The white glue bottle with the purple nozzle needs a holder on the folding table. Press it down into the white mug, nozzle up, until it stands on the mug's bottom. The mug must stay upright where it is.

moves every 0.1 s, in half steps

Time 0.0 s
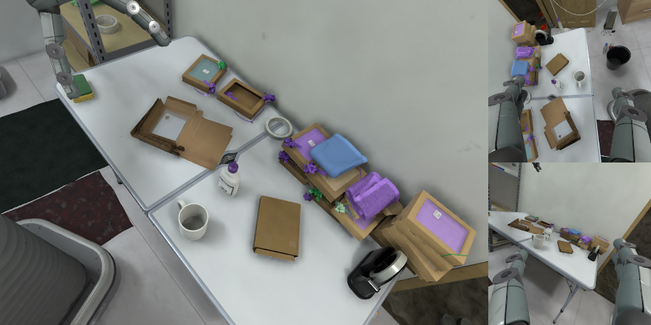C557 R483607194544507589583459462126t500425646i512574647m488574647e377636184 L465571335556575465424528441126t500575645i512426647m488426647e369558417

R498498499 L496498499t500499500i500501500m500501500
L500502500500498500500t500494500i500506500m500506500
L506512500498494499500t500488500i500512500m500512500
R496496499 L518530502496486501500t500488500i500512500m500512500
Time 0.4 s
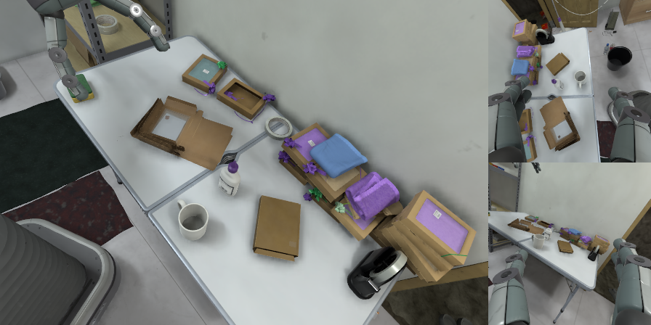C557 R483607194544507589583459462126t500425646i512574647m488574647e377636184 L466572335556575465425528440120t500569646i512432647m488432647e369557417

L530552504493476502500t500490500i500511500m500511500
L542568506492468504500t500493500i500511500m500511500
L547578506490466505500t500495500i500511500m500511500
L549580505490464503500t500495500i500511500m500511500
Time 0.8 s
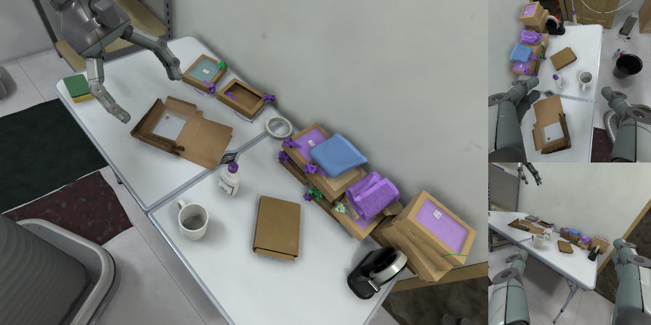C557 R483607194544507589583459462126t500425646i512574647m488574647e377636184 L476588337561575474440521422093t500558646i512448647m488448647e372552417

L553584506490462503500t500494500i500511500m500511500e573482509
L553582506490462503500t500493500i500511500m500511500e586496509
L553580506490462503500t500492500i500504500m500504500e593504507
L551580505490462503500t500491500i500505500m500505500e596514504
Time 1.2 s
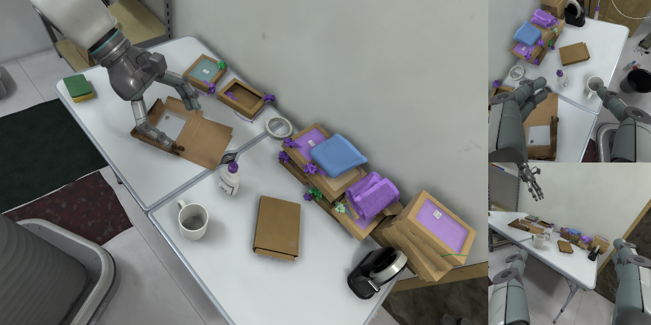C557 R483607194544507589583459462126t500425646i512574647m488574647e377636184 L486603338564575484460515410077t500551646i512457647m488457647e388550419

L551580505490462503500t500491500e597526500
L551580505490462503500t500500499
L551580505490462503500t500491499i500511499m500511499
L551578505490464503500t500499500i500501500m500501500
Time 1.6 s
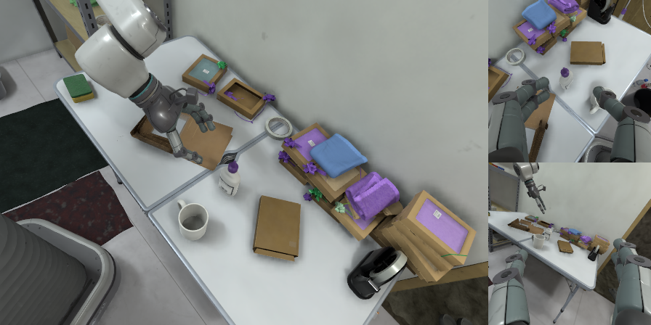C557 R483607194544507589583459462126t500425646i512574647m488574647e377636184 L499623340565576497489506401062t500543645i512464647m488464647e407555417

L549574505490464503500t500494500i500503500m500503500
L539560503490470503500t500499500i500495500m500495500
L529544502493478502500t500499500
L516522502497488501500i500497500m500497500
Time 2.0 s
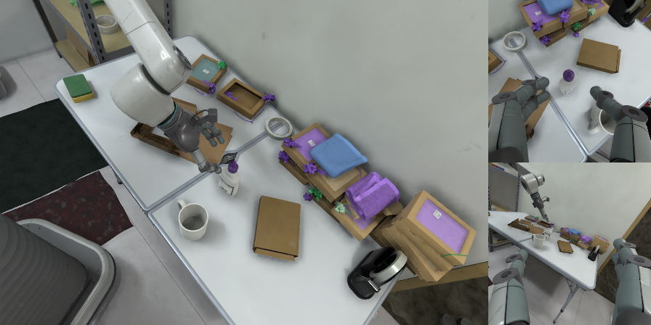C557 R483607194544507589583459462126t500425646i512574647m488574647e376636184 L507635341563578505507500400062t500540645i512461647m488461647e420562414

L506508500500494500500
hold
hold
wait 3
L494494498
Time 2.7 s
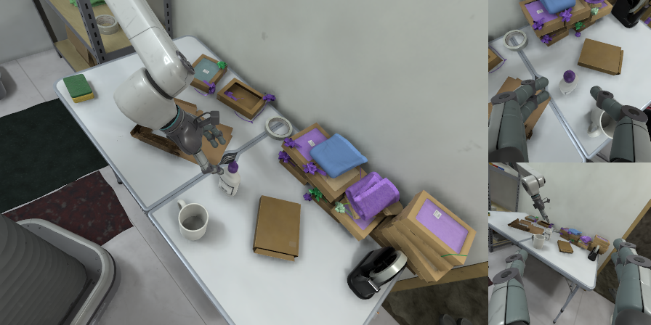C557 R483607194544507589583459462126t500425646i512574647m488574647e376636184 L508636341563578506509500400063t500541646i512460647m488460647e422563413

L494492498
hold
hold
hold
L503502499t500495500i500505500m500505500
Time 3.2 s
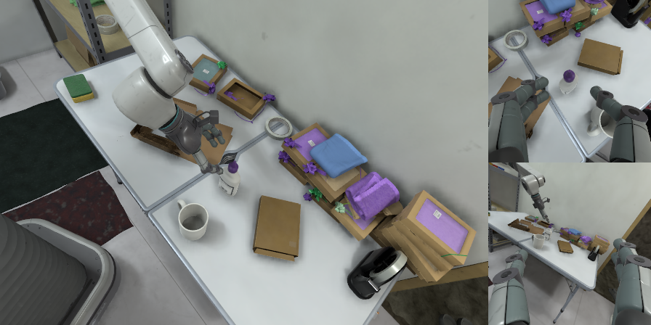C557 R483607194544507589583459462126t500425646i512574647m488574647e376636184 L508636341563578506509500400063t500541646i512460647m488460647e422563413

L506508500
L515520501t500495500i500505500m500505500
L520528503t500495500i500505500m500505500
L525536502498500499500t500495500i500505500m500505500
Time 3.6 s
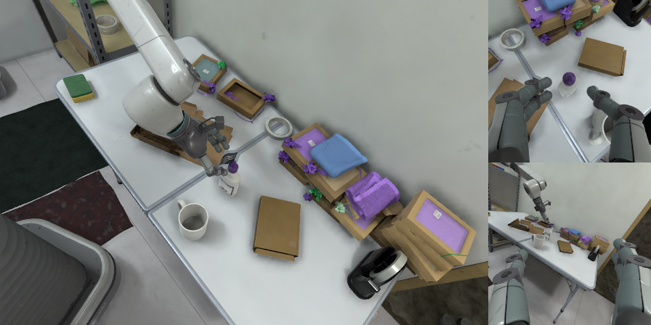C557 R483607194544507589583459462126t500425646i512574647m488574647e376636184 L512641342563578506509500400051t500535646i512466647m488466647e424564412

L527538503t500495500i500505500m500505500
L525536500t500495500i500505500m500505500
L523534502t500495500i500505500m500505500
L516522502t500495500i500505500m500505500
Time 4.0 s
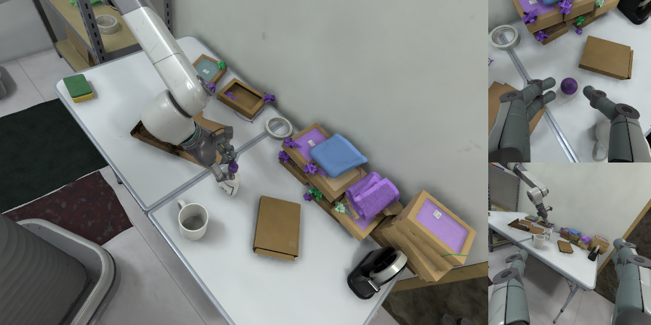C557 R483607194544507589583459462126t500425646i512574647m488574647e376636184 L517648342563578505509500400042t500529646i512471647m488471647e429567410

L510512501t500495500i500505500m500505500
L503504499t500495500i500505500m500505500
L498500499t500495500i500505500m500505500
Lt500495500i500505500m500505500
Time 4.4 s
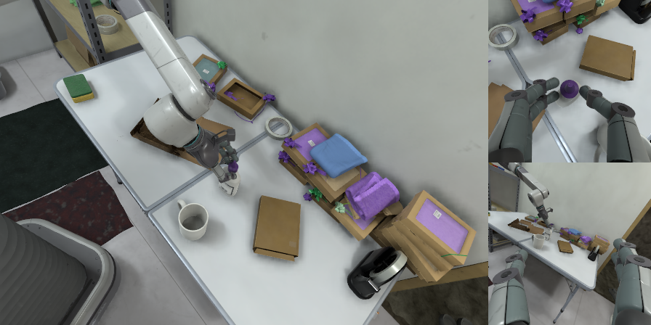C557 R483607194544507589583459462126t500425646i512574647m488574647e376636184 L518651342563578505509500400030t500524646i512476647m488476647e430568409

Lt500495500i500505500m500505500
Lt500495500i500505500m500505500
Lt500497500i500505500m500505500
Lt500500499i500501500m500505500
Lt500494498i500505499m500504499
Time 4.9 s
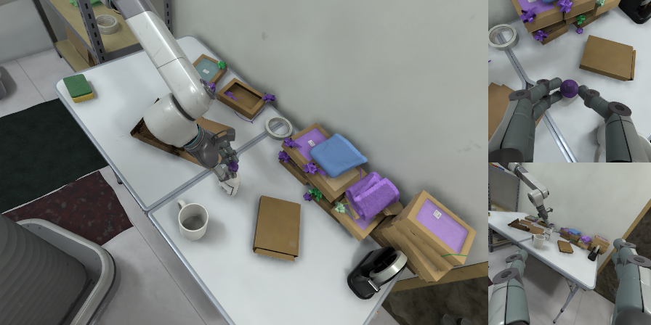C557 R483607194544507589583459462126t500425646i512574647m488574647e376636184 L518651342563578505509500400022t500521646i512481647m488482647e430568409

Lt500482493i500512496m500511496
Lt500472487i500520492m500518492
Lt500471485i500522490m500521490
Li500523490m500522490
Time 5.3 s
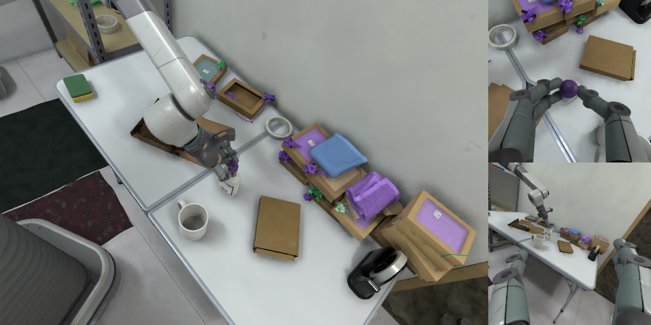C557 R483607194544507589583459462126t500425646i512574647m488574647e376636184 L518650342563578505509500400018t500517645i512481647m488483647e430568409

Lm500523490
Lm500522490
L498496499t500473487i500524490
L498490499
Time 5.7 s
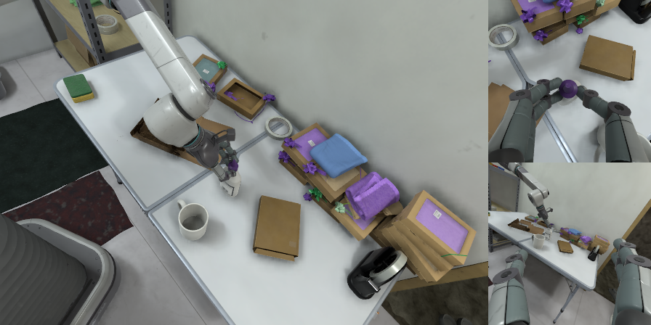C557 R483607194544507589583459462126t500425646i512574647m488574647e376636184 L518650342563578505509500400018t500517645i512481647m488483647e430568409

L498482499
L499464497
L497448497
L491428490500504500500
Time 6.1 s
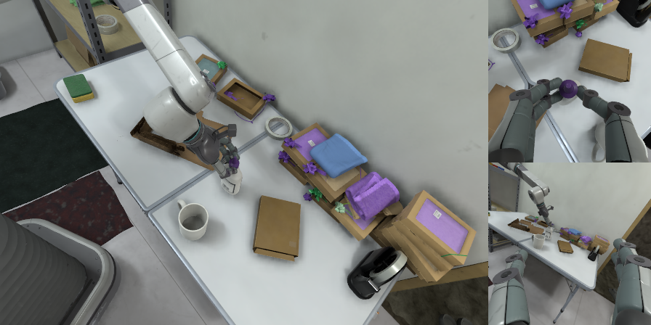C557 R483607194544507589583459462126t500425646i512574647m488574647e376636184 L518646342563578505509500400018t500517645i512482647m488483647e428567410

L483416481500508500500
L472416465500510500500
L461424448499512502500
L452442432501512503500
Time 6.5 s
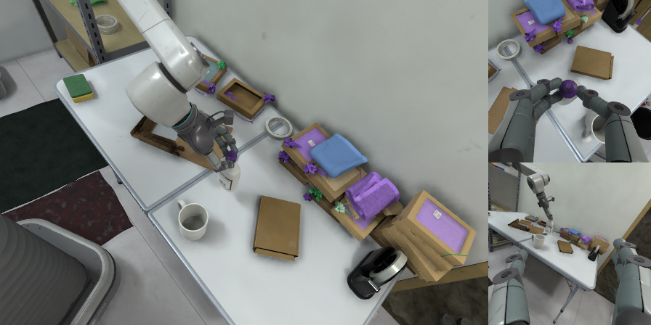C557 R483607194544507589583459462126t500425646i512574647m488574647e376636184 L514631337563578502503500400018t500517645i512482647m488483647e425564412

L444454423501512503500
L442472422499512502500
L442482422499512502500
L451492434500510500500
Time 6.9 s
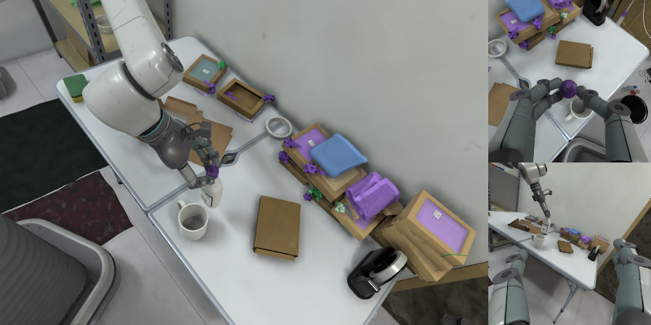C557 R483607194544507589583459462126t500425646i512574647m488574647e376636184 L502623320561579496494500400018t500517645i512482647m488483647e431566409

L460496446500508500500
L473498463500506500500
L480498474499504502500
L488496487
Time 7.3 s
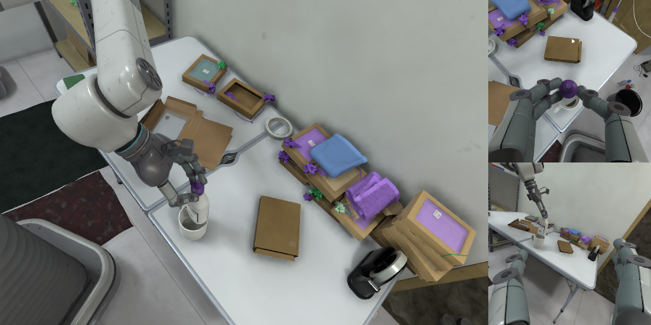C557 R483607194544507589583459462126t500425646i512574647m488574647e376636184 L496623311560579493489500401018t500517645i512482647m488483647e436569406

L494496494500502500500
L496496499
hold
hold
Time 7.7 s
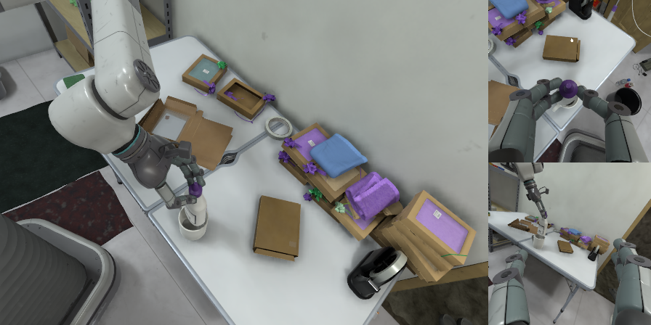C557 R483607194544507589583459462126t500425646i512574647m488574647e376636184 L496623311560579493488500401018t500517645i512482647m488483647e436569406

hold
L497500497502500501500e511498493
L495506496503500503500
L497510497
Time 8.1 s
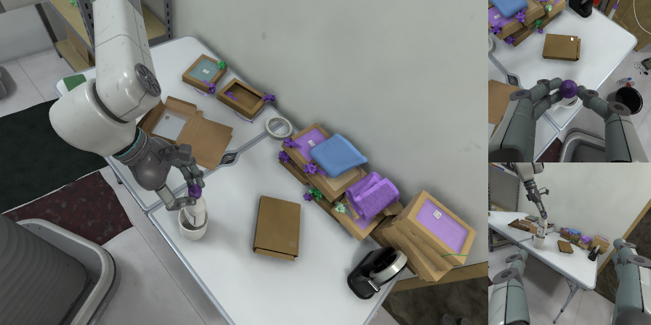C557 R483607194544507589583459462126t500425646i512574647m488574647e376636184 L496625310559580494488501401018t500517645i512482647m488483647e437569405

L496516499502500501500
L496520501502500501500
L496522499t500474488i500524489m500523490
L498526499
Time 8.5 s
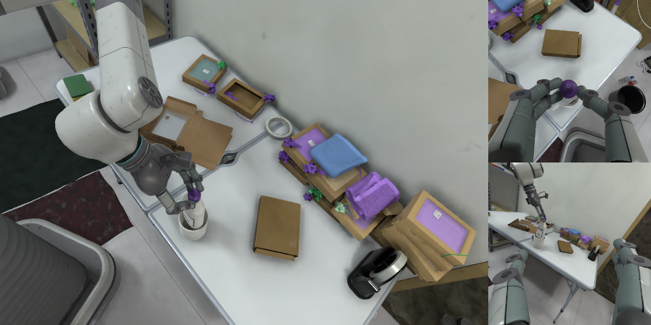C557 R483607194544507589583459462126t500425646i512574647m488574647e377636184 L495630310559581494488501401018t500517645i512482647m488483647e438570404

L498532499
L496542501
L496550499
L498552499
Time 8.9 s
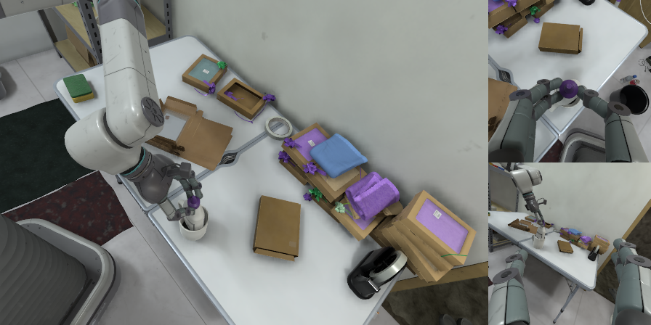C557 R483607194544507589583459462126t500425646i512574647m488574647e376636184 L495639310559581494488502401018t500518645i512482647m488483647e439572403

L498550499
L498548499
L498540499
L497532501
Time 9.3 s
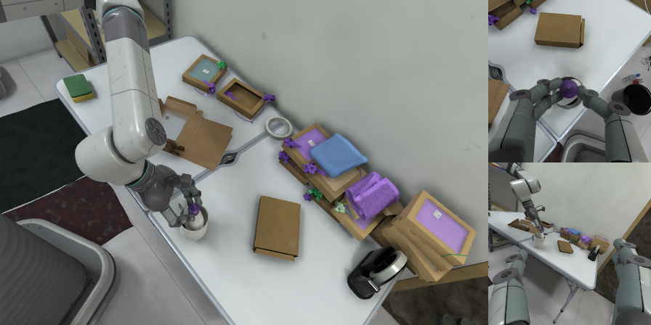C557 R483607194544507589583459462126t500425646i512574647m488574647e377636184 L495648310559581494488502401018t500518645i512482647m488483647e440575402

L497524501
L496518501
L496518499t500472486i500523491m500521491
L498510499
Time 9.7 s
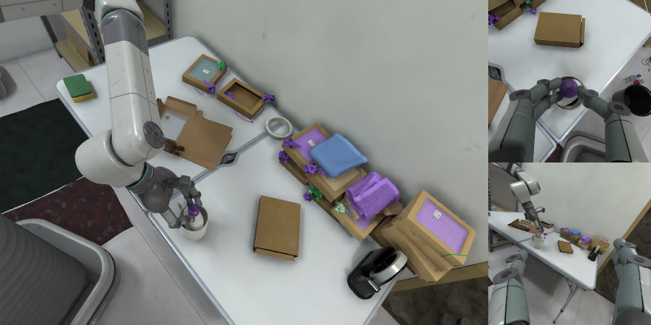C557 R482607194544507589583459462126t500425646i512574647m488574647e377636184 L495649310560580495488502401018t500518645i512482647m488483646e440576402

R502498501 L497502501
L497502501
L497502501
hold
